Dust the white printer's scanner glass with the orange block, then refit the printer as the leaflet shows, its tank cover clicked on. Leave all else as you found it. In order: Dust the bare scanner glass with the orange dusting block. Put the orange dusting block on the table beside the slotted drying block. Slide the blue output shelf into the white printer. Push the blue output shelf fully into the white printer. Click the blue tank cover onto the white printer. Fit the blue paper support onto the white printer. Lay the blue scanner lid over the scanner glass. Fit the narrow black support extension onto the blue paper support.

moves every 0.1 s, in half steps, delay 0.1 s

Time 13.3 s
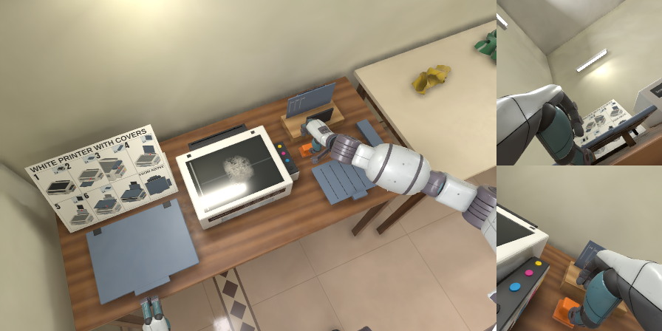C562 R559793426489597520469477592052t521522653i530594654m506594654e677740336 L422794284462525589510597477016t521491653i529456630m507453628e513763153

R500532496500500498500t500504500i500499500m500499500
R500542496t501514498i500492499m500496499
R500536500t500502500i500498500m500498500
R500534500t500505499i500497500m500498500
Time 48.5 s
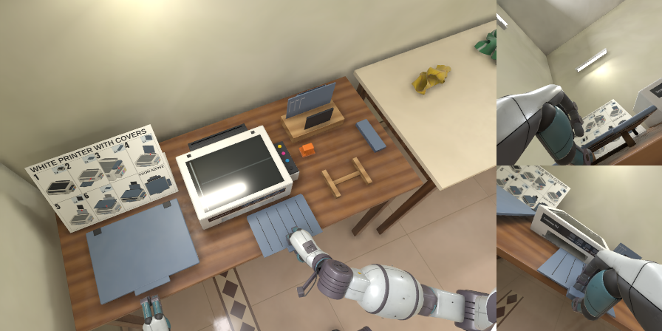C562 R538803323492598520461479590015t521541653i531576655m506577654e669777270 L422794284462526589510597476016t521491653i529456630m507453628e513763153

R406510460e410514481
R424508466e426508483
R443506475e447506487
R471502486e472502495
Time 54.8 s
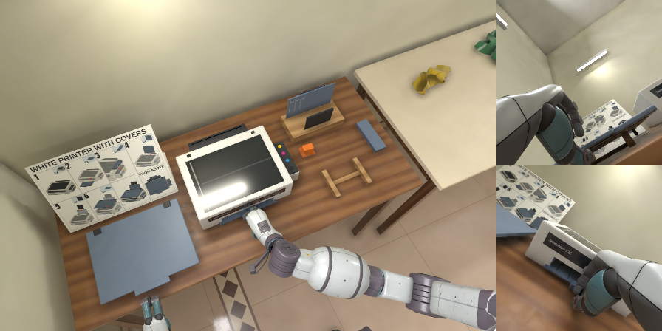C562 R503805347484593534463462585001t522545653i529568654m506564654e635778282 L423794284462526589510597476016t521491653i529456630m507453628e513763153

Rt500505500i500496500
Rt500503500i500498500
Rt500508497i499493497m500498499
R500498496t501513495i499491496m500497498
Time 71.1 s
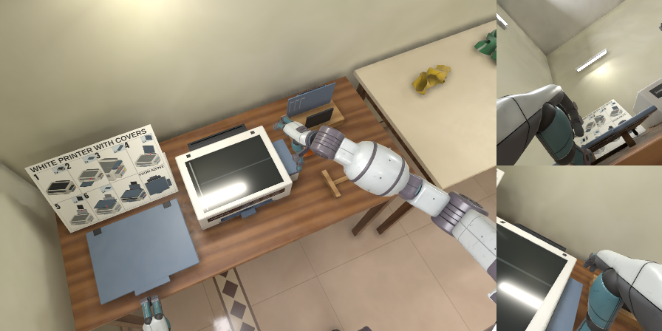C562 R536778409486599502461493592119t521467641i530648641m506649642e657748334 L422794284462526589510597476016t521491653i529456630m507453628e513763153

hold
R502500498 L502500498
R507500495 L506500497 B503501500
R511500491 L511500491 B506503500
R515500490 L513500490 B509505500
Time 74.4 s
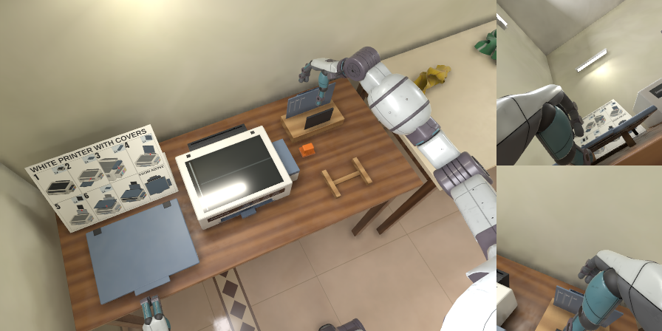C562 R559756462474596488460501592097t521495653i530612655m506612654e656729356 L422794284462526589510597476016t521491653i529456630m507453628e511761152

R522542551500502502500t500509500i500489500m500489500
R509544521t500510500i500489500m500489500
R501530504t500510500i500489500m500489500
R498510500502500500500t500510500i500489500m500489500
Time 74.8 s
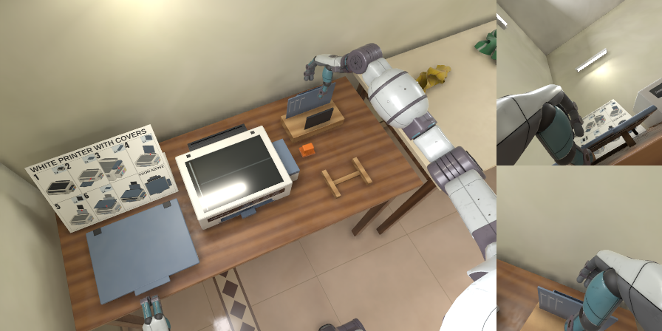C562 R563764472472595487460501592072t521506654i530598655m506598655e650726359 L422794284462526589510597476016t521491653i529456630m507453628e511761152

R500500500t500510500i500489500m500490500
Rt500510500i500494500m500495500
Rt500511500i500496500m500496500
Rt500511500
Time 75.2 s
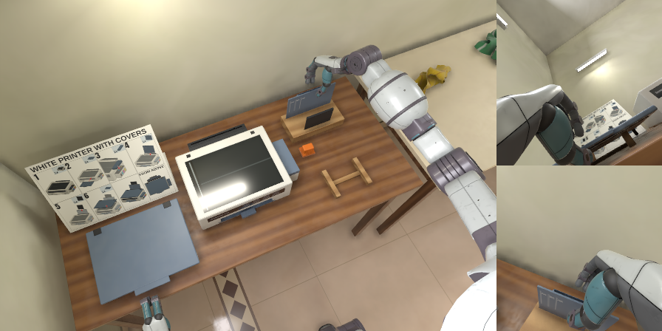C562 R563765472472595487460501592049t521518654i530587655m506587654e650727359 L422794284462526589510597476016t521491653i529456630m507453628e511761152

Rt500506500m500499500
Rt501503499i500497499m500498499
R498502500t500502500i500498500m500499500
R496514500498500500500t500505500i500496500m500496500
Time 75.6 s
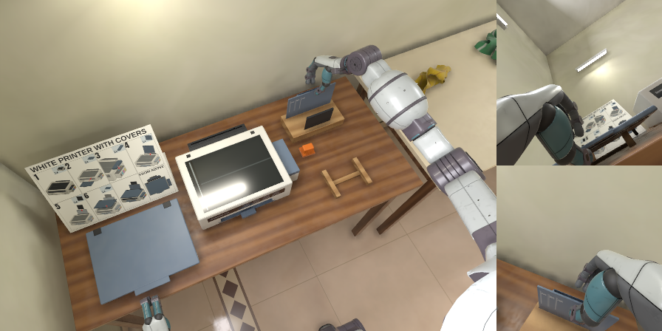C562 R563764472472595487460501592038t521526653i530585654m506585654e650727359 L422794284462526589510597476016t521491653i529456630m507453628e511761152

R494528497496500500500
R496536498t500506500e494502501
R498536500t500502500i500499500
R502532502t500506499i500496499m500498500
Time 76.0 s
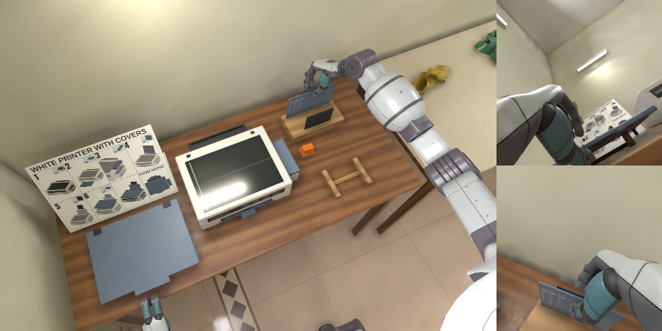C562 R562770471472595485460503592030t521532653i530582655m506582654e649728359 L422794284462526589510597476016t521491653i529456630m507453628e511761152

R502532500t500502500i501500500m499500500
R500520498i500501500m500501500
Rm500501500
hold
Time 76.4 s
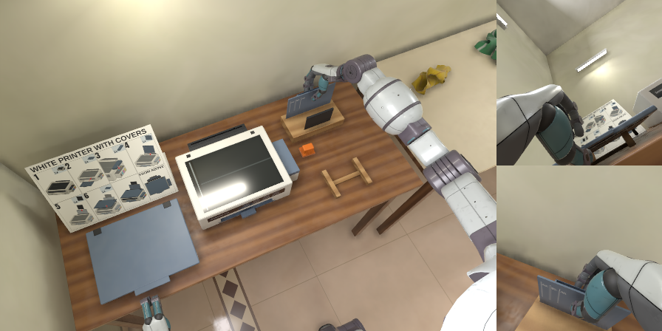C562 R562775471472595486460502592027t521534653i530581654m506582654e648729358 L422794284462526589510597476016t521491653i529456630m507453628e511761152

hold
Rt500502500i500499500m500499500
Rt500506500i500495500m500495500
hold
Rt500505500i500495500m500495500
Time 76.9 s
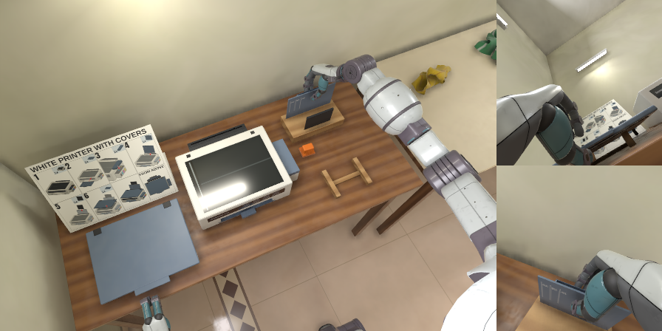C562 R562775471472595486460502592021t522537653i530579655m506579654e648729358 L422794284462526589510597476016t521491653i529456630m507453628e511761152

Rt500505500i500495500m500495500
Rt500505500i500495500m500495500
Rt500505500i500495500m500495500
Rt500505500i500495500m500495500
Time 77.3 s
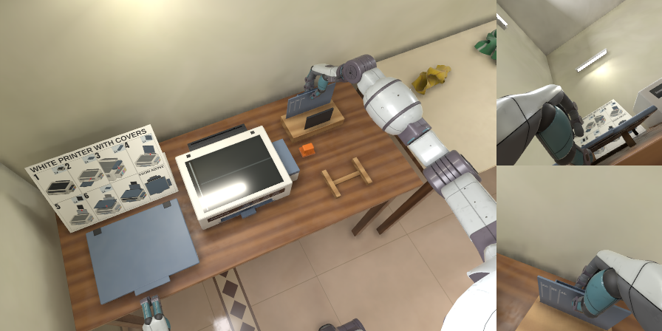C562 R562775471472595486460502592010t522543654i530573655m506573655e648729358 L422794284462526589510597476016t521491653i529456630m507453628e511761152

Rt500503499i500499499m500499499
Rt500508497i500496498m500499498
Rt501513495i500493497m500497498
Rt501514495i500491497m500495498
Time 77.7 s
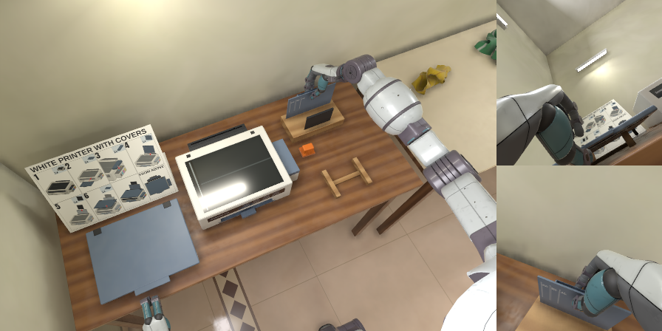C562 R562775471472595486460502592008t522544653i530572654m506573654e648729358 L422794284462526589510597476016t521491653i529456630m507453628e511761152

R500496502
R500476500
R498450500
R490424497498498498500
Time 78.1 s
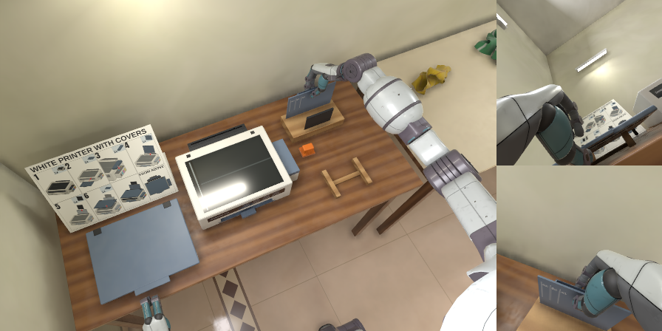C562 R562772471472595486461502592007t522545653i530572654m505572654e648729358 L422794284462526589510597476016t521491653i529456630m507453628e511761152

R477412491
R452414484
R430426479496500500500
R410446475494500497500
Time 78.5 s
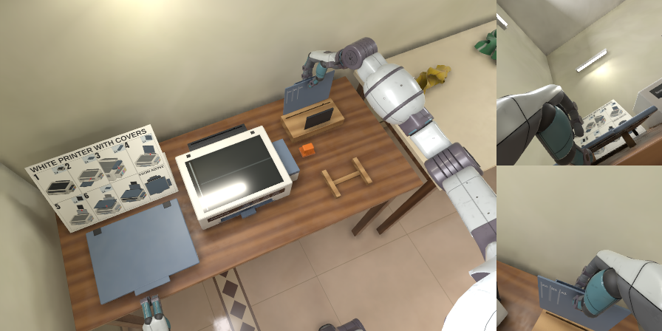C562 R556755469473595485460503592007t522545653i530572654m505572654e648724361 L422794284462525589510597477016t521491653i529456630m507453628e511761153

R402458474494500497500
R397470471494500497500
R397474471494500497500
R395476469494500497500e428478511
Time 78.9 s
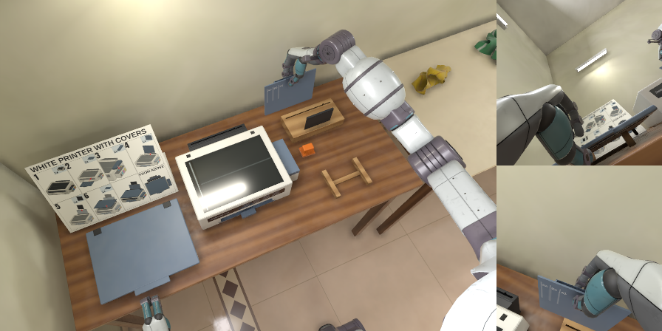C562 R535747464475595481460508591007t522545653i530572654m505572654e635721364 L422794284462526589510597476016t521491653i529456630m507453628e511761152

R395478469e428476509
R397480469496500498500e425478505
R397480469494500497500e421476502
R396488465494500497500e419476500
